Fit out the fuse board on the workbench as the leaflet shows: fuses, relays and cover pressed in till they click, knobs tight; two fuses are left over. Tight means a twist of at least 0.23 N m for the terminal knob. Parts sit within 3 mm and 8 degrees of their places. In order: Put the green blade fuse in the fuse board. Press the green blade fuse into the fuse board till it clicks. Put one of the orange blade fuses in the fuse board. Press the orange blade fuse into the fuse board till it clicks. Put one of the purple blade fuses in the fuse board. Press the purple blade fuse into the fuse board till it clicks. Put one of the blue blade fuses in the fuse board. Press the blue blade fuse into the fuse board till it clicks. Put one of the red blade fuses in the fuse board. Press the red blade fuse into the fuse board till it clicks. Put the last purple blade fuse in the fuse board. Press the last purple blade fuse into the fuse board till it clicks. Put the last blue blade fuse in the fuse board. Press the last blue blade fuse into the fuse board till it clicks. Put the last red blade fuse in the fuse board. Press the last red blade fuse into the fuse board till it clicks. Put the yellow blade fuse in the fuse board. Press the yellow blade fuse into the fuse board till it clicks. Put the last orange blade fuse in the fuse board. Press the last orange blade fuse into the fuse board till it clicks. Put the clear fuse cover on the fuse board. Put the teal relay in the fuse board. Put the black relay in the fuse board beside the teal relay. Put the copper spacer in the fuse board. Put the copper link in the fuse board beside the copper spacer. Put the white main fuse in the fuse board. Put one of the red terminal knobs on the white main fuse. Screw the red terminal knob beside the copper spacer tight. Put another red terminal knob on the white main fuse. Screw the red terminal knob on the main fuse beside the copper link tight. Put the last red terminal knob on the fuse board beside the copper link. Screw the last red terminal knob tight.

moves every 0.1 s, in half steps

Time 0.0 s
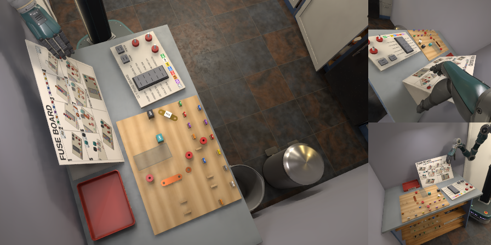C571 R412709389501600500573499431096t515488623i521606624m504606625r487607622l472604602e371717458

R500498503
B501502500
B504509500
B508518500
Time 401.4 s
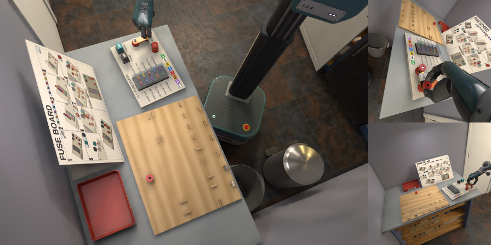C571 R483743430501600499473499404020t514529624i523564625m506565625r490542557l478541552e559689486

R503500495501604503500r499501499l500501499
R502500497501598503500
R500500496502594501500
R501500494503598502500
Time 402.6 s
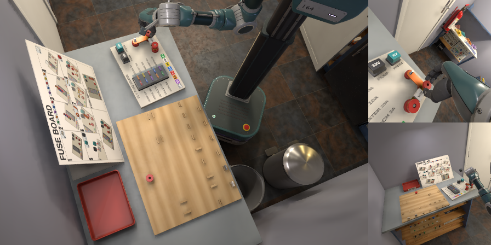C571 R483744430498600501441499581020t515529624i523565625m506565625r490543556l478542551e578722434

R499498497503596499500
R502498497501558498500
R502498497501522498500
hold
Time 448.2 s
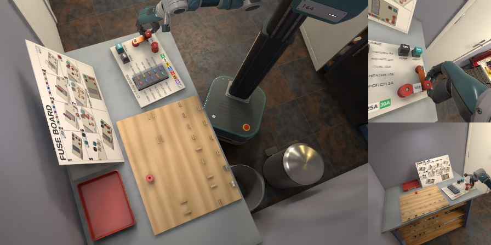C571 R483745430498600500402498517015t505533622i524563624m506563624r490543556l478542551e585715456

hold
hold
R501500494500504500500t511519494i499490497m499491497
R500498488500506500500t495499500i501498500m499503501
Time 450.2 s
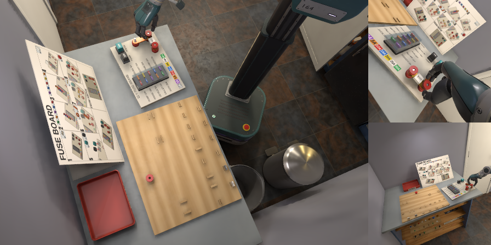C571 R483744430499600499429498430030t515524624i523569625m507569625r490541566l479539559e571689488

R501502498t500511500i500489500m500489500l500500501e497514489
Rt500504499i500499500m499498499r500500499e499510493
Rt502519494i499494498m499492496r500500498l501500498
Rt504534485i498486494m499485492r500500497l501500497
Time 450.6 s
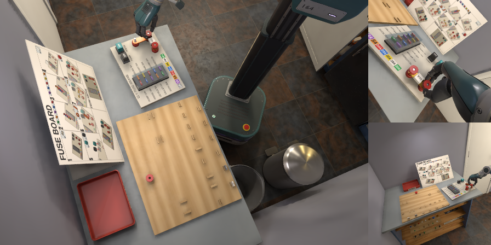C571 R483744430499600499429499429021t515529624i524565625m506564625r490541565l479539559e572691487

Rt505539481i497481492m499481490r500500497
Rt505537482r500500497l501500497
Rt506538481i497479492m499480490r500500497
Rr500500497l500500498
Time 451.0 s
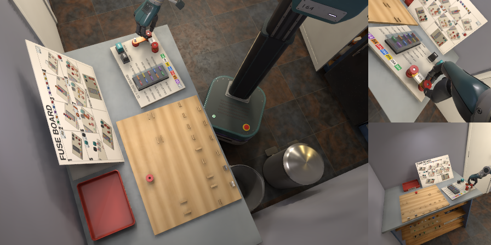C571 R483744430499600499429499429018t514531623i523565625m504563624r490540561l479539555e572691487

R499498497500504500500r500500497l500500498
R500500496500528500500
R500502496502552501500i497478492m502483492r500501497l500501498
R500502496502564501500
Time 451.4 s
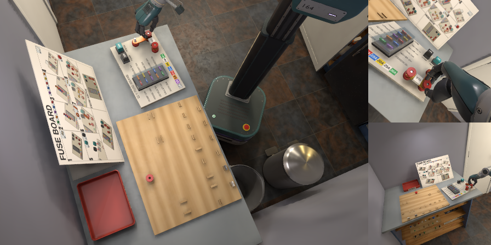C571 R483744431499600499415498448018t510531623i524564625m506562625r490541558l479540553e576695484

R500502496502568501500e540570424
R502502497502568501500t512538481i497480492m499481491r499501499l500501499
R502502497501568498500t516538481
R503502495501568498500
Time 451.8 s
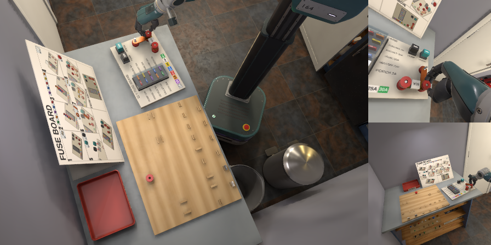C571 R483745431499600500400499493011t504535621i525562624m509561624r490542557l478541552e583709468

R505502491500564500500t520534483m496482491r500501499l500501499
R507500488500542500500t514529486i496484494m496486493
Rt509517493i497484495m498490496r500501499
Rt509514495i497487496
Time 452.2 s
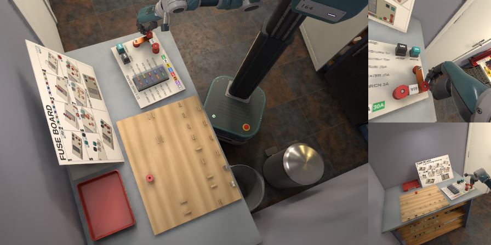C571 R483745432498600500402498518000t508551617i524557624m506556623r490543556l478542551e585715455

Rt510512495m499488495
R505500491t509510497m499487495
R501494494t509501501i499494498m499493497r500499502l500499501
R501490498t506484505i501506500m500505499r500498506l501499503
R501484498t504473506i501515501m500514500l501498507
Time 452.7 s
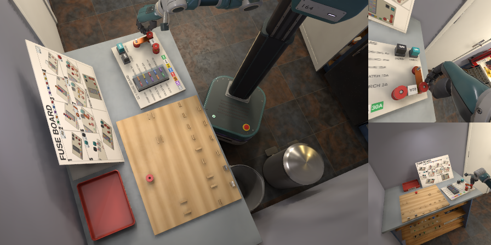C571 R482744432499600500402498517000t509548619i523557624m506558625r490541558l478541552e584715456

R504482493500496500500t505471506i501517502m500514501l501499504
R507486483500474500500t508474504i500510501r500500502
R509488480500450500500t505489501i500503500m500503500r500500502l500500502
R507494488500438500500t501499500r500500502
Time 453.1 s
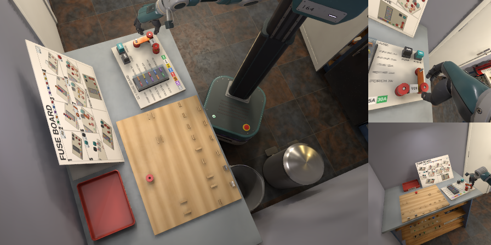C571 R484741429498600500400498499040t516517625i524573625m506572626r490541563l479540557e583712462

R504498497498436499500t499504500r500500502
R502500501498434499500r500500502l500500501
R502498501498434499500
R503498499498434499500
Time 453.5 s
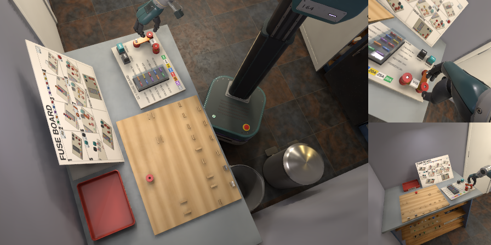C571 R484741429499600500411499454036t515521625i524573625m507572625r490541565l478540559e578700479

R503500499498440499500r500499501l501499501
R501506498497462501500
R501512498
R504514497500498500500
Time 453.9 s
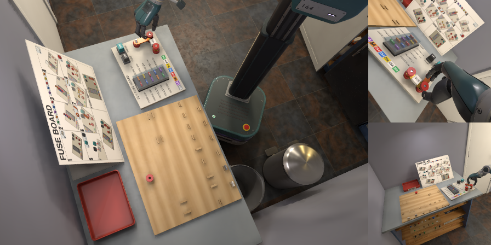C571 R483742429499600499428498431036t515521625i524573625m507572625r490540566l479539560e573692486

R504514497
R501510498
hold
R501502498
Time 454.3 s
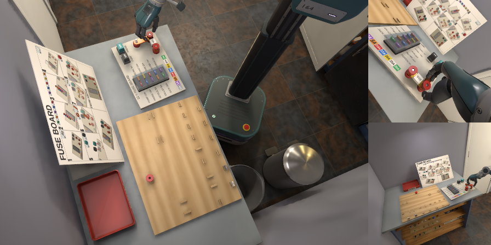C571 R484744429499600499428499431036t515521625i524573625m507572625r490540566l479539560e573692486

hold
hold
hold
R504500497t500507500i500495500m500494500
Rt500512500i500489500m500489500
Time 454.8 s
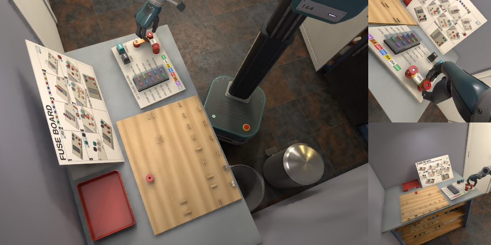C571 R484744429499600499428499431030t515525625i524570625m507569625r490540566l479539560e573693486

R504500497t500512500i500489500m500488500
Rt500500499i500495500m500495500
Rt501510497i499497499m500496498
Rt503526490i498489496m499489494r500501498l500500498
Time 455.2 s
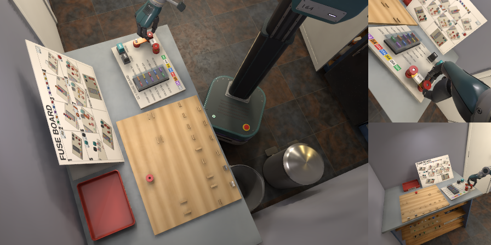C571 R484744429499600499428499431022t515527625i524564626m507563626r490540566l479539560e573693486

Rt505540482i497482493m499483491r500500497
Rt506543479i497480492m499480490r500500497l501500497
Ri497479491r500500497
R503498495500504500500r500500497l501501497
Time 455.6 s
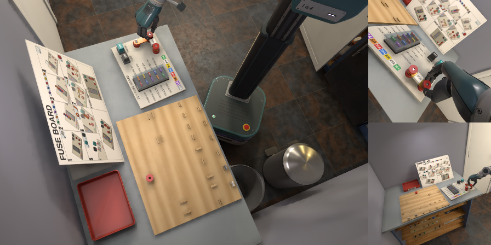C571 R484745429499600499427499431019t514530624i524564625m508563625r490540562l479539556e573693486

R505500496500526500500i497479492r500500497e521528475
R503500495500550500500m497480490r500500497l500500498
R503500495502564501500i496480492r500501497l500500498
R503500495502568501500t511540481l500500498
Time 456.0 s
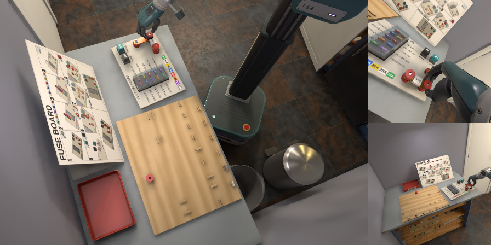C571 R484745429499600499408498461017t507531623i526562625m508563625r490540559l479540553e580701478

R500500496502568501500t514538482i495483493m497480490r500501498l500501498
R499500497503568499500
R498500499503568499500t518536483i496486494m498480490r500501498l500501499
R501500498502564501500t520535484m500482491l500501499e502540419
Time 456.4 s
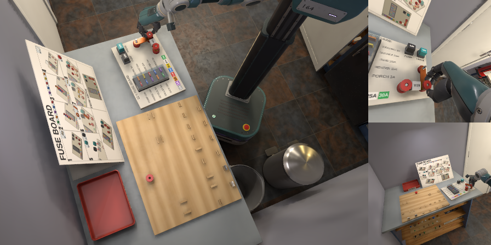C571 R484745430499600500400499507013t506533623i526562625m505559624r490541557l479541552e586713460

R501500494500540500500t520534485i496484494m501487494r499501499
R500498491500516500500t520532486i495482493r499502499
R500498488t520530486i495480492m501491495l500501500
hold
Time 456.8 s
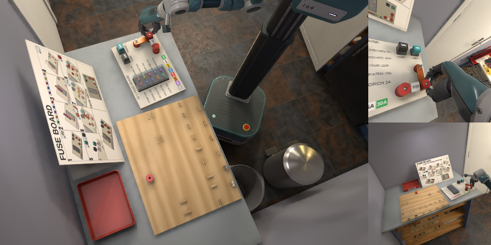C571 R485746431499600501402499520011t508534623i525564625m506557623r490543556l478542551e586716454

Rt514522492i496485495m499494497
Rt505508498i499495499m500498499l500499500
Rt500499500i501500500m500501500r500499500
Rt501499500i501501500m500501500
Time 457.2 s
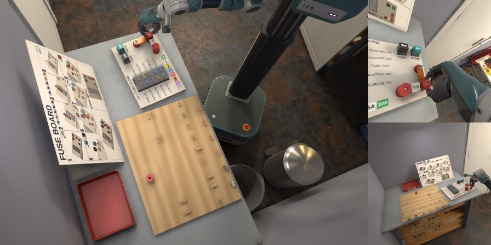C571 R485746430499600501402499520014t506532623i525565625m506558624r490543556l478541551e586716454

Rt502499500i500502500m500501500
Rt503499500i500503500m500502500
Rt504495500i500506500m501506500r500500501l501500501
Rt508489501i499509500m501513500r500500504l501498503
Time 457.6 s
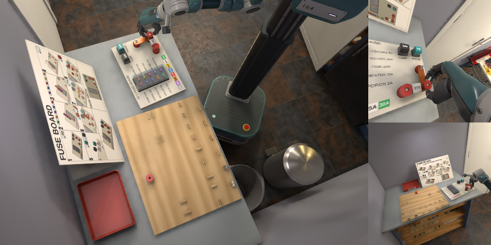C571 R485746429499600500402499519025t508527623i525570625m506565624r490542556l478541551e586716454

Rt510488501i499506500m501514500r500499504l501498505
Rt507493501i499502500m500509501r500498506l500499503
R502496501t502499501m500502501r500500504l500500502
R502486501m500498501r500500503l501500502
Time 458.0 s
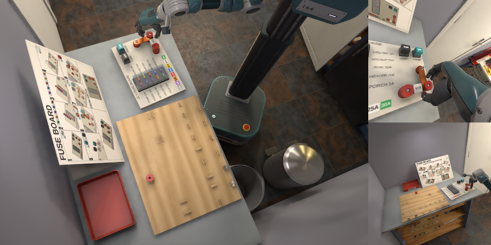C571 R484745429499600500402499519041t516519624i524574625m506575625r490541563l478539556e586716453

R501472498500498500500r500500502l501500502
R502456488500490500500r500500502
R503448474500482500500r500500502l500500502
R503456445500476500500e458488529
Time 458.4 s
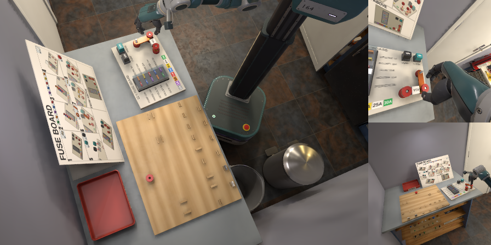C571 R485736425499600500401499511039t515520625i524574625m506573625r490541565l479539558e582715456

R504472415500472500500r500499501l500500502e440478546
R506488398500470500500e424472549
R508496392500470500500e429484520
R509500390500468500500e438502484
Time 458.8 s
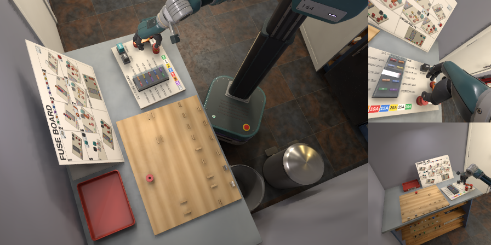C571 R486734404499600501401499489039t515520625i524574625m506573625r490540566l478539560e569711463

R508498388498468499500e444510464
R507498389498468499500e445510460
R507498389497468501500e444506457
R506500391499468502500e444506453
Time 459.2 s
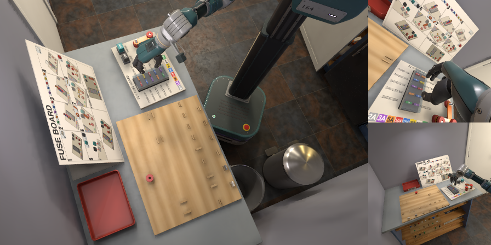C571 R487734380499600500406499466039t515520625i524574625m506573625r490540566l478539560e557713455

R506498391500468500500
R506498391498466499500
R509498390497468501500
R508498392497468501500
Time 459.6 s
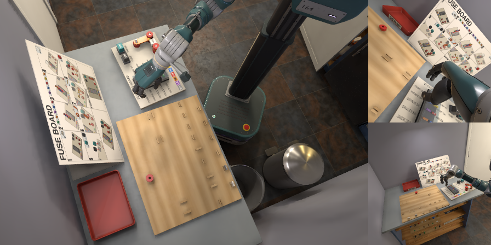C571 R488734357499600500417499445039t515520625i524574625m506573625r490540566l478539560e546713442

R508498392500468500500
R508498392500468500500
R508498392497468501500
R509496393497466501500
